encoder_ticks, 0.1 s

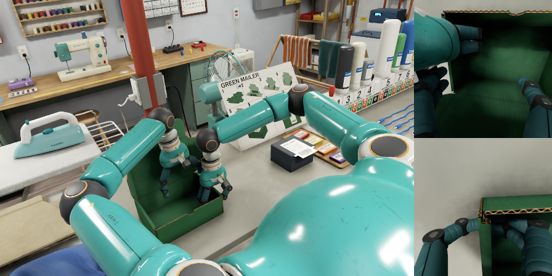R joints 112 50 -88 100 96 -77 -14, 483 -79 15, -6 0 -100, 5 100 -1, 4, tips 0 -8 128, 12 13 130, -12 13 130. L joints 109 38 -65 81 91 -89 -27, 551 -7 104, 0 -16 -99, 6 99 -16, 118, tips 0 68 146, 12 -67 147, -12 -67 147. Torso joints 396. Base. Camera -115 323 674, 73 -47 -49, -59 -80 -9
3320,2618,1045,3182,3142,1171,1884,4,0,-8,128,12,13,130,-12,13,130,3285,2481,1309,2966,3087,1035,1738,118,0,68,146,12,-67,147,-12,-67,147,396,0,0,2048

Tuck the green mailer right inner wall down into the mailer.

3319,2618,1045,3181,3142,1172,1884,0,0,1,122,12,4,126,-12,4,125,3281,2483,1308,2969,3084,1038,1738,118,0,68,146,12,-67,147,-12,-67,147,396,0,0,2048
